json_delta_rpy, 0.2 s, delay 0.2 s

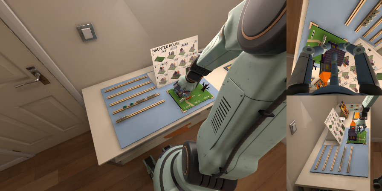R 299 -211 165, 19 -5 -98, 98 1 19, 21, tips 0 -18 146, 16 10 146, -16 9 146. Base. Camera 37 178 709, 51 -26 -82, -45 -89 0

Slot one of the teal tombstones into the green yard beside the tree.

{"arm": {"position": {"x": 17.8, "y": 39.6, "z": -8.4}, "rotation": {"roll": -1.1, "pitch": 1.6, "yaw": -0.3}}}
